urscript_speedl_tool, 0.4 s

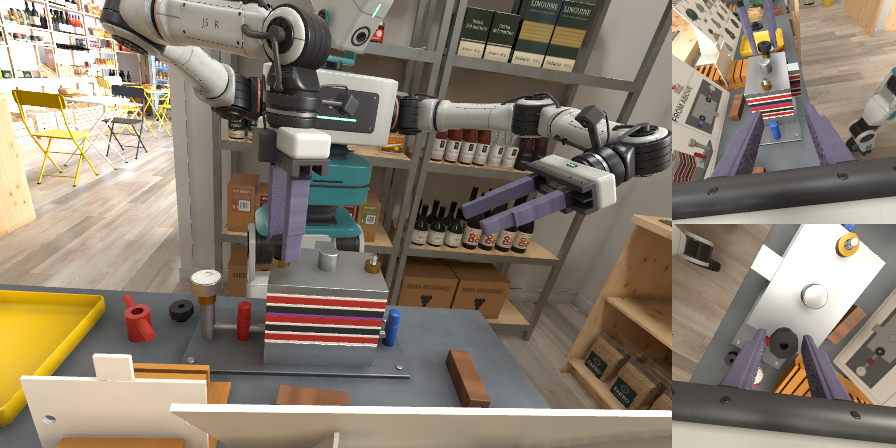R -48 224 431, 0 100 0, 49 0 -87, 48. L 251 172 494, -86 50 -7, -8 0 100, 56. Base. Camera 1265, 5 39 92, 99 -12 0

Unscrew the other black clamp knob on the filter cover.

speedl(in_tool([0.000, 0.001, 0.001, 0.01, -0.02, 1.06]), a=5) # right
rq_move(240) # right
speedl(in_tool([0.000, 0.000, 0.000, 0.00, 0.00, 0.00]), a=5) # left
rq_move(144) # left
set_base([0.000, 0.000, 0.000])
